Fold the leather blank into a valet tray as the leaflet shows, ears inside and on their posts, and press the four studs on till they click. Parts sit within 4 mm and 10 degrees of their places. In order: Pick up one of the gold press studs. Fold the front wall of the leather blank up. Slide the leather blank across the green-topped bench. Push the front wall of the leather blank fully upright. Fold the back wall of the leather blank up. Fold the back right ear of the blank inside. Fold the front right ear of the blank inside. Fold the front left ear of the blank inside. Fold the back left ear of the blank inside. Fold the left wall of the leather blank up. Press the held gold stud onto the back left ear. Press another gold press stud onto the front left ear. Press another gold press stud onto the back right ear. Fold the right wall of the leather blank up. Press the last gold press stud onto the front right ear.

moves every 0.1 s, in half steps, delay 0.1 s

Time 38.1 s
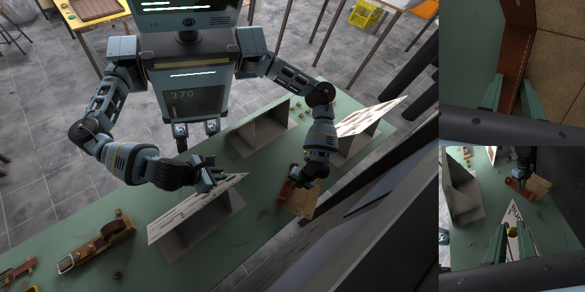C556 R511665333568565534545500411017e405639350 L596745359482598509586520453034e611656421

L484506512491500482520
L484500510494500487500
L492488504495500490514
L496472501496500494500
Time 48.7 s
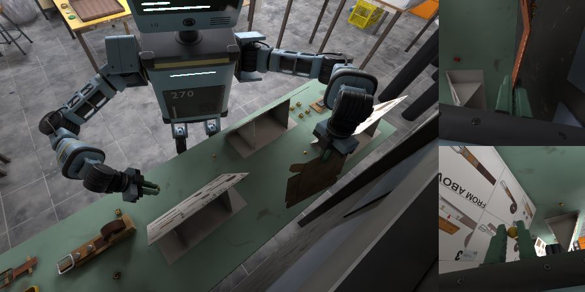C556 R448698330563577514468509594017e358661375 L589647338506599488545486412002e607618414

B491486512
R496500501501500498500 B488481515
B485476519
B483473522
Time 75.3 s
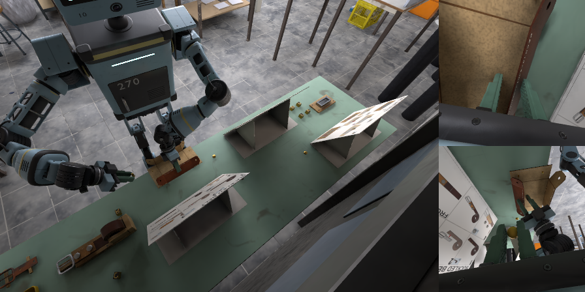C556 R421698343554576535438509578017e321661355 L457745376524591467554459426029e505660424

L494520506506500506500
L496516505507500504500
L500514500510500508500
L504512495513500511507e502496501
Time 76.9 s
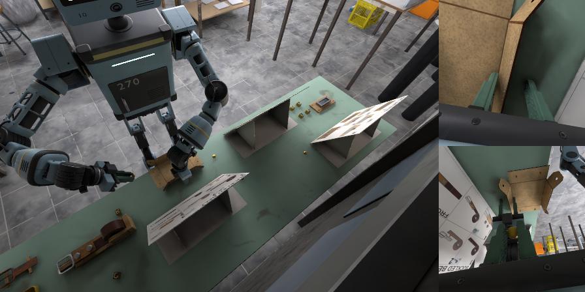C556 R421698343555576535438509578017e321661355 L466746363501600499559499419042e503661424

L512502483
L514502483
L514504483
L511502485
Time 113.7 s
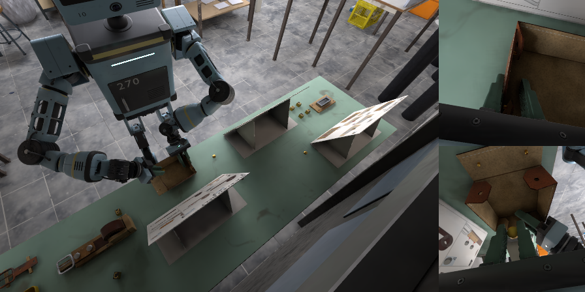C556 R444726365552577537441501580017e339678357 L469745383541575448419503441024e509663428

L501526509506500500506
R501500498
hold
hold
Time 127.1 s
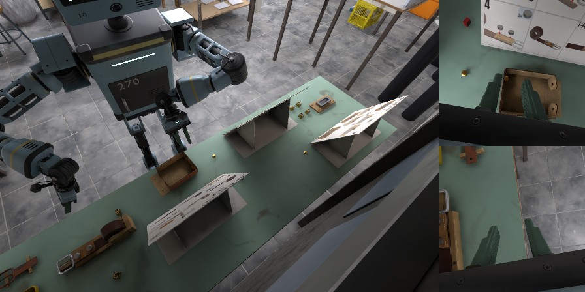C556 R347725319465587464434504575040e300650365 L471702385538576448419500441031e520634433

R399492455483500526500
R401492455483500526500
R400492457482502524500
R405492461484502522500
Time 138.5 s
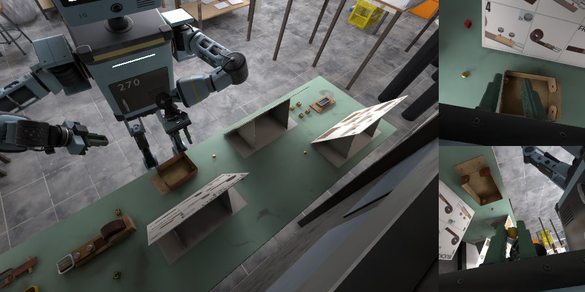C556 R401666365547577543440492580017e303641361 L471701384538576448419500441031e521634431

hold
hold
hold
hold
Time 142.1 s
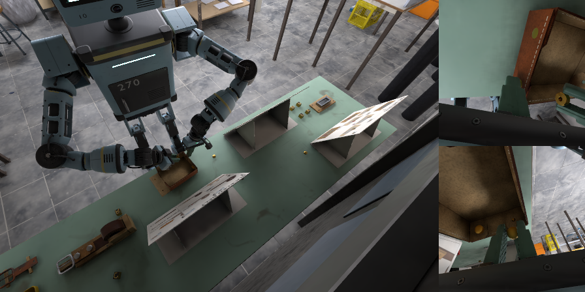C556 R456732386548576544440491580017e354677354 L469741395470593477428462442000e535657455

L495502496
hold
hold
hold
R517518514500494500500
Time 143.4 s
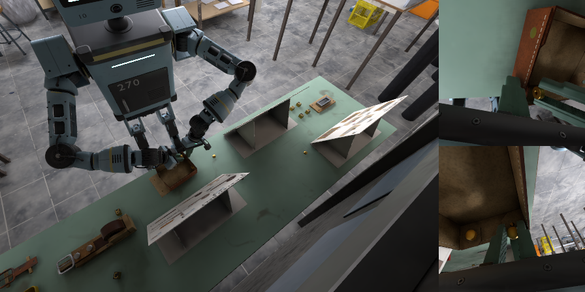C556 R460737390545576546436492577017e359680356 L468742394470593477428462442000e534657454

R502528501502498501500
R501526503
R501514503
R504508501
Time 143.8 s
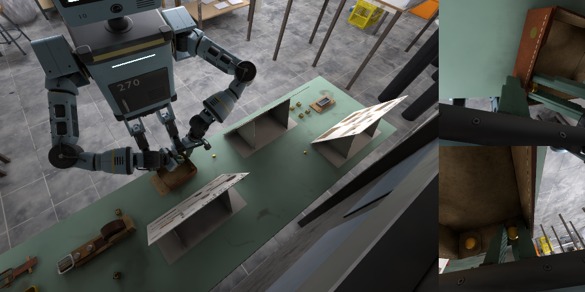C556 R460741391545576547436491576017e360682357 L468742394470593477428462442000e534657454

R506504502
R505502504
R505504504
R506502506
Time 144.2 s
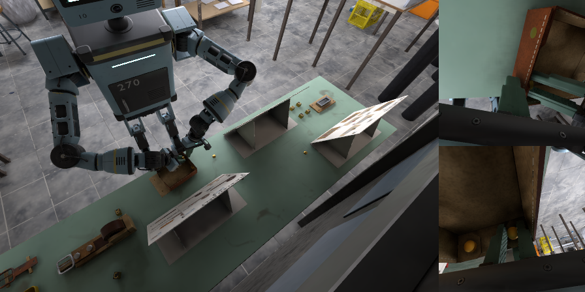C556 R461743391545576547436491576017e361683357 L468742394470593477428462442000e534657454

R508500507 L498500499
R508500507 L497500497
R510500508 L495500496
R511500510 L494500494
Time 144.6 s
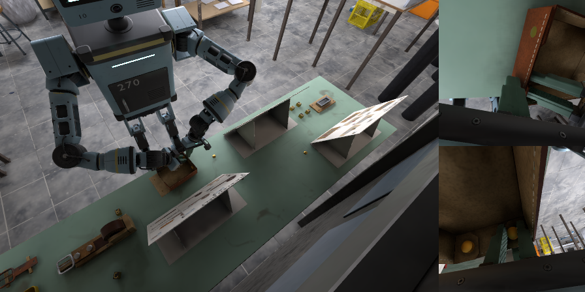C556 R462743392544576547436491576017e363683358 L468742394470593477428463442000e534657454

R515500513 L490500492
hold
hold
R508500507
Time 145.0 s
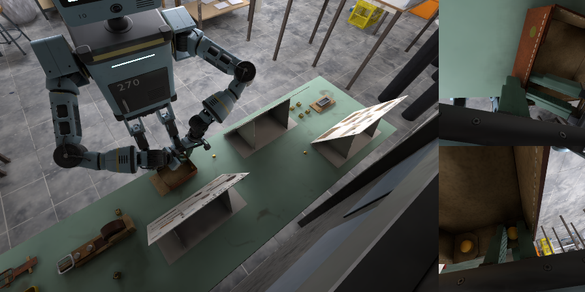C556 R463743392544577546436491576017e364683358 L468742394471593478427464442000e534657453

R505500504501500498510e503496499 L494498494
R504498501501500498503 L500494500
R503498499 L508484507
R500500500501500498505 L513466511
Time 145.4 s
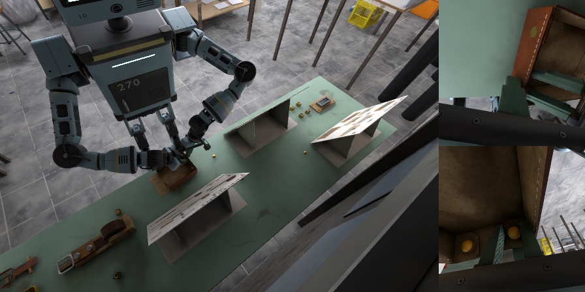C556 R463743392544577546436491576020e364682357 L468741394471593478427463442000e534657454

R496500499 L515450511498500499500
R490492492 L518448510497498497500
R485478487 L525458508495496490540
R485446487498498499500 L543478503488492473500
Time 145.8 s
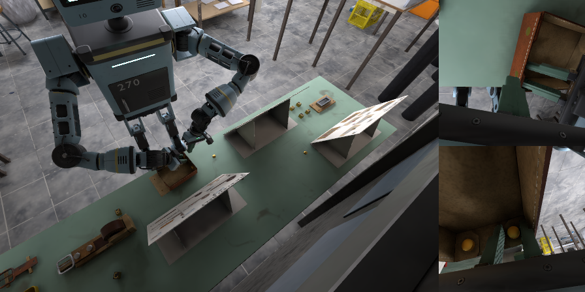C556 R462742392545576547436491576025e362682357 L471732396472593476428463442000e538651459

R485420487494492500540 L563496499481486456500
R483418480482480498540 L570506497475482448500
R480434472472466497540 L570510497473482447500
R478456470468458496540e507448477 L570510497475482446500
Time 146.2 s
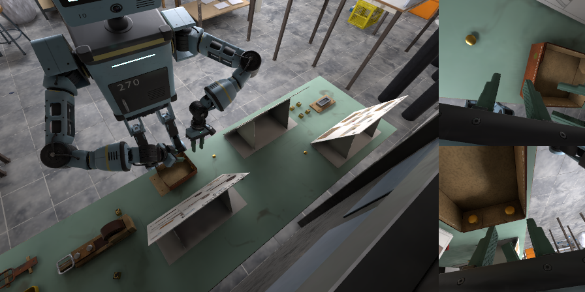C556 R459727388542579544430497572053e359674352 L484729396501593462424476439040e539650461

R480476470468456496540 L573508496475480446500
R478492470467454498527 L570506497474480445500
R479498468466454500500 L563504499477482448500e480532472
R479502468468452500500 L538502500485490468500
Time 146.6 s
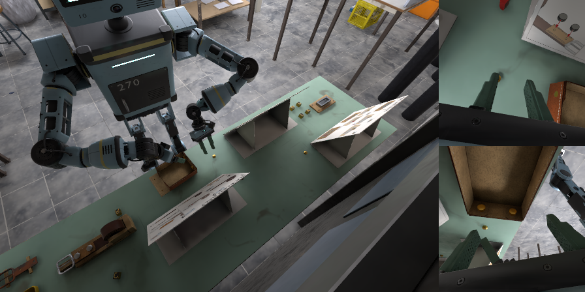C556 R454721381532588536411514544109e360665349 L499731396542575449428494431040e536657459

R479502468472452502500 L513500500494496487500
R479502468474452502500
R481502469473450504500 L500502500
R481502469473450506500e513472494
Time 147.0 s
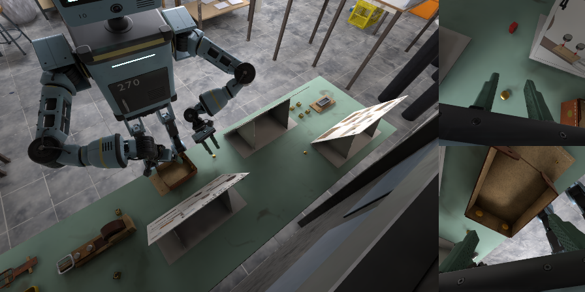C556 R449721374520595525402520505109e362660347 L504731396555564447431499428040e535660456

R479506468475450507500e513472494
R477512467477450507500
R479522468478450510500
R479542466480450510500
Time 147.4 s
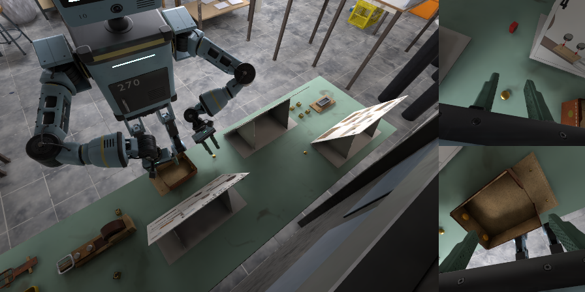C556 R445723367509599512407513464109e365655346 L504731396555564447431499428040e535660456

R480558470482452511500
R487542483489470507500
R496512494497490503500
hold
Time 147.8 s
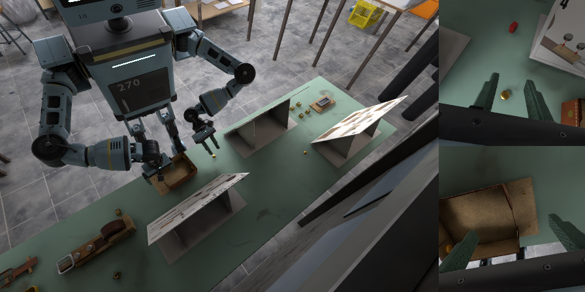C556 R441732361500600501423500436109e367657347 L504731396555565447431500428040e535660456

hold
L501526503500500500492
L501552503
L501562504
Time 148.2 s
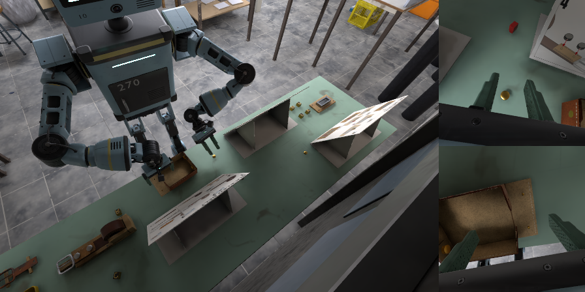C556 R441732361500600500424500435109e367656347 L504733396555564447431499428035e534661456

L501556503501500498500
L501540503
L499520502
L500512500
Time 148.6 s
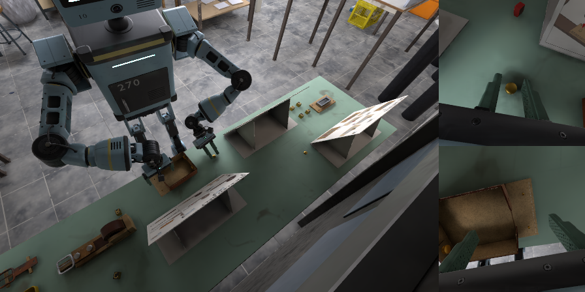C556 R441732361500600501424500435109e367656347 L504745397555564447431501428032e531668455

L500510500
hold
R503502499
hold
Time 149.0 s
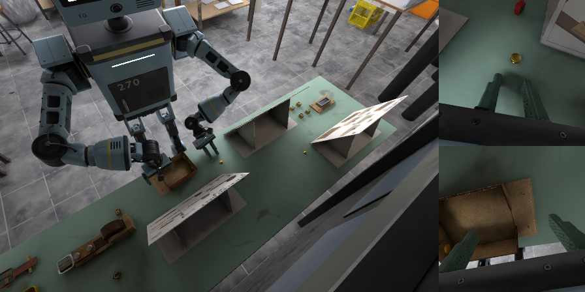C556 R441732361500600500424500436109e367656347 L504745397556563447431501428033e531669455

hold
L496486505501500503508e506484500
L491460510e510472501
L486440512e513470504
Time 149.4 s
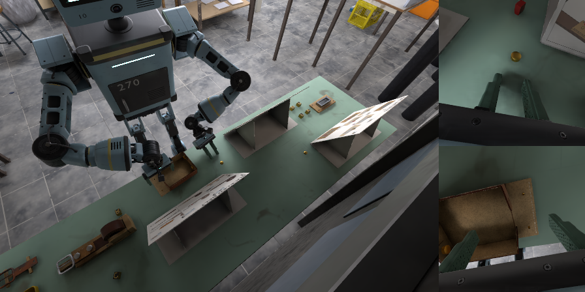C556 R441733361499600501424500436109e367657347 L504745397556564447430501428033e531668455

L479442520e511478504
L478444522e510480501
L481448519
L487468513500500500500
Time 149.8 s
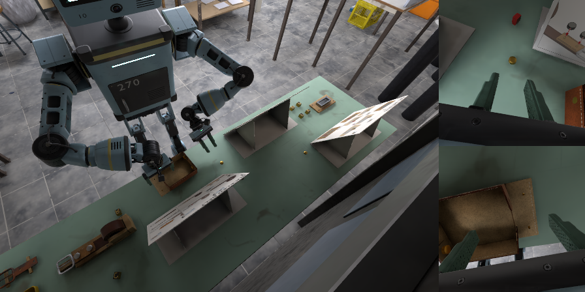C556 R441732361500600501424500435109e367656347 L500732401555564447430500428041e533662456

hold
hold
hold
L531516468500500500492
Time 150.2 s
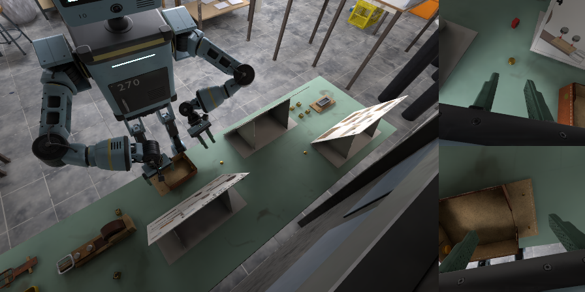C556 R441732361500600501424500436109e367656347 L498728403555564447430500428041e534661456

L562530438
L574538427
L568542434
L543554457e491512489
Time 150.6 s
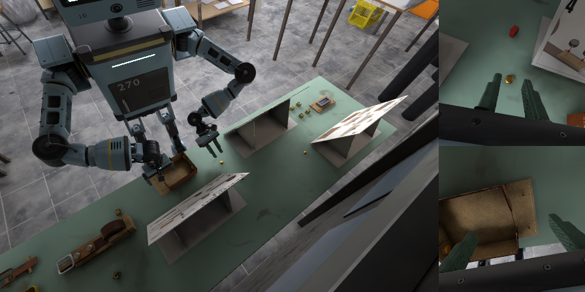C556 R441732361500600500424500436109e367656347 L511734390555564447431500428033e535660457

L516564482
L501548496
L500524500
L500512500
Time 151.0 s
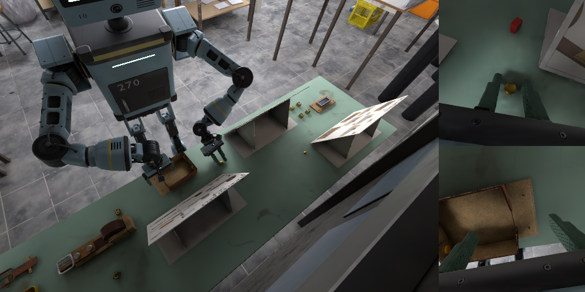C556 R441732361500600501424500435109e367656347 L515745387555564447431500428033e533664455

L500512500
hold
hold
hold
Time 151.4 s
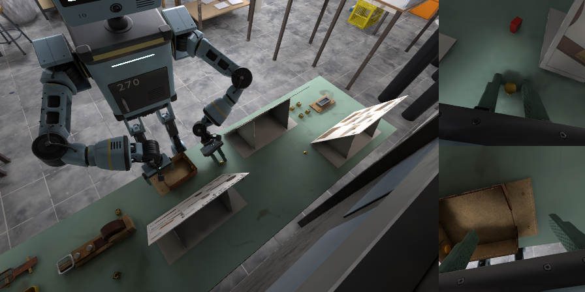C556 R441732361500600500424500436109e367656347 L515745386556563447431501428033e532665454

hold
R501526498501500498500 L499504502501500503496
R501554498 L499498502501500503492
R500566500501502498500
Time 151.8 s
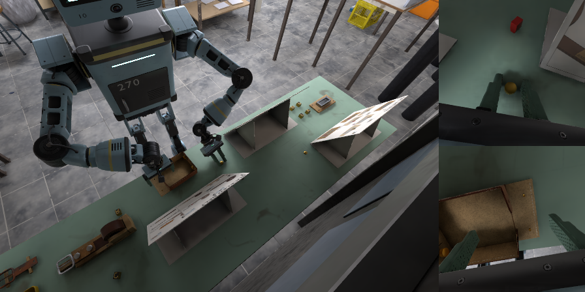C556 R441737361500600501423501436109e367658347 L515745387556564447431501428026e532665454

R502558501499502496500 L500498500499500502475
R500540500 L500498500
R500520500
R501512498e504498501
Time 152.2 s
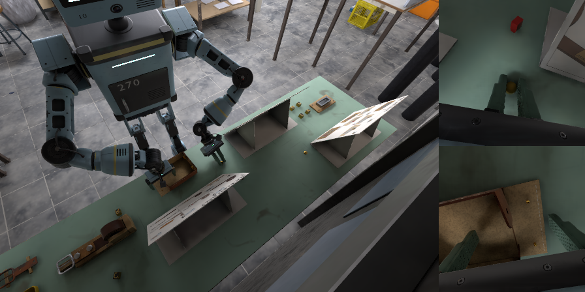C556 R441747361502600501423502436109e368664349 L515745387555564447431500428017e532664455

R500512500 L500496500
R497512501 L500476500
R496514505500500500495 L500456500
R496516505 L500444500
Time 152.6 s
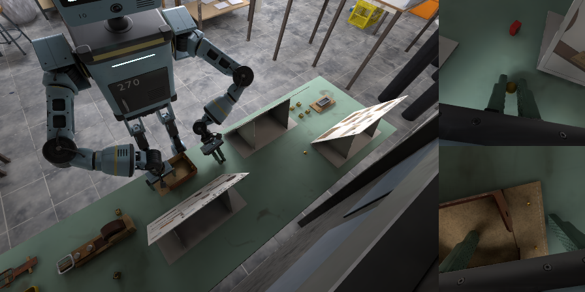C556 R441748361502600501423502436108e368664349 L514741387555564447430500428017e533663455

R496518505 L500448500
R496518505 L501468498
L503490499
hold
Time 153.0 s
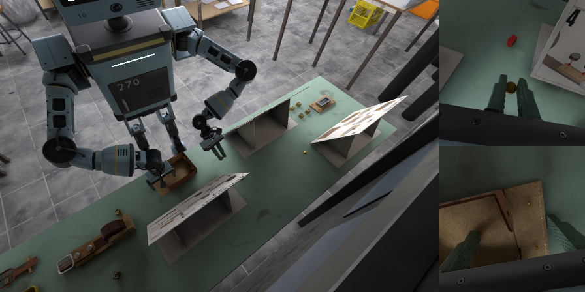C556 R441748361503600501423502436105e368664350 L514733387555565447431500428017e535657457

R496518505501500503489
L501498498
hold
hold
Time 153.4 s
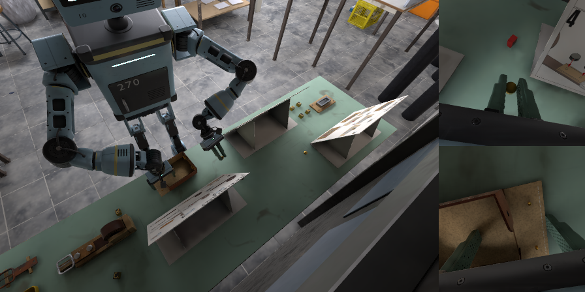C556 R441748361502600501423503436099e369664349 L514732387555564447431500428017e536657457

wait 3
R496518505500500500506
hold
hold
R498518506499500502490
R498516506499500504500
R498514506496500507500
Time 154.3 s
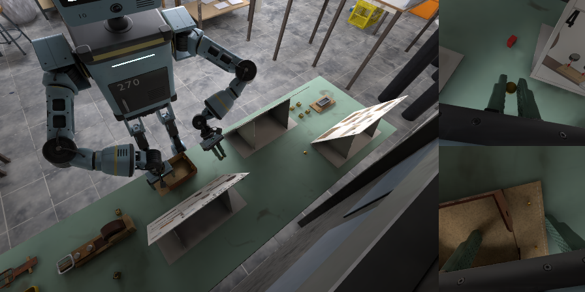C556 R441748361502600501423502436097e368664349 L514732387555564447431500428017e536657457

R500512506489500513500
R500508506486500518500
R500506506485500520500
R501506509485500520490
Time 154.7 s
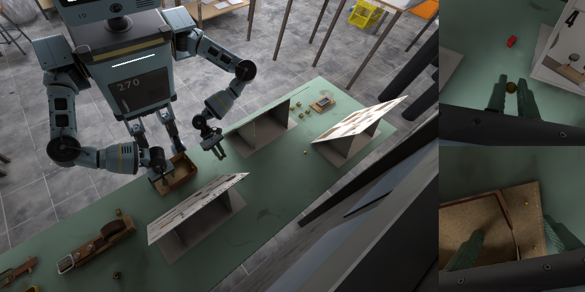C556 R441747361495600494423492436092e372663350 L514732387555564447431500428017e536657457

R501506509484500522500
R503506509484500522500
R503508509485500520500
R505508510486500517492
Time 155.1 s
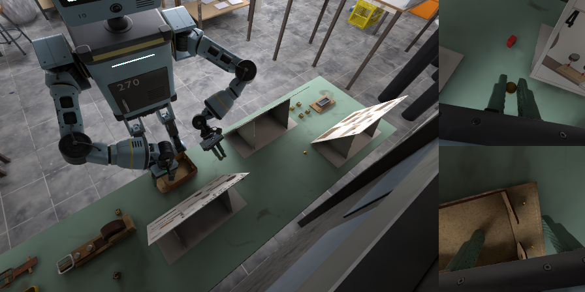C556 R442745362481597483425475438089e382662352 L514732387555564447431500428017e536657457

R505506510492502512500
R506504508499502504500
R503508505506500496500
R496512499510500489513
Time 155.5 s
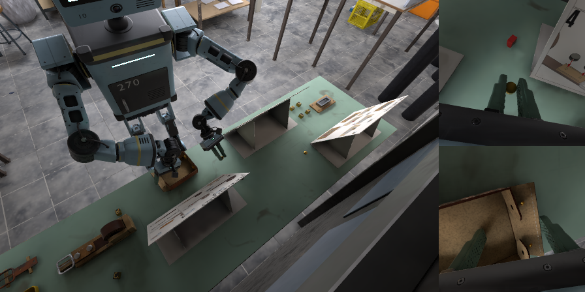C556 R443744363475595479427467440084e388661355 L514732387555565447431500428017e536657457

R495514496517500480500
R495516496521500475522
R497514497521500475500
R500512500518500478500
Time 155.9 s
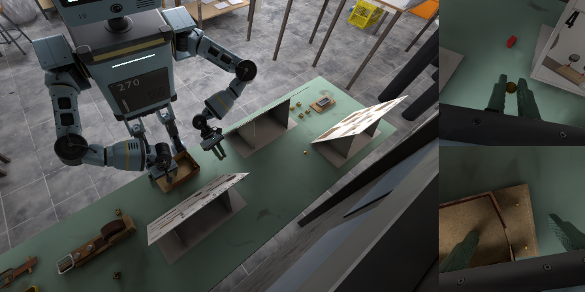C556 R442746362490599491424487437109e378663351 L514732387555564447431500428017e536657457

R500506500511500487500
hold
hold
hold
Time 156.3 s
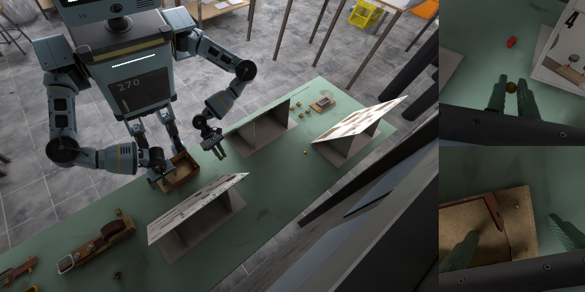C556 R442747362498600498423497436109e371664350 L515732387555564447431500428017e536657457

hold
hold
R497504501 L500504500
hold
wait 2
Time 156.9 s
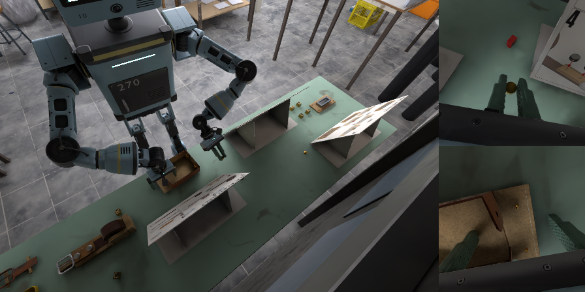C556 R442747362498600498423497436109e371664350 L515732387555564447431500428017e536657457

R508510509503500499500 L489458496496498511500e509474505
R514518515505500497494 L476416490491494522500e517454512
R512518514e513506506 L471402486489490526500e516452516
R503518509500500500489 L469412486491488529500e512460514
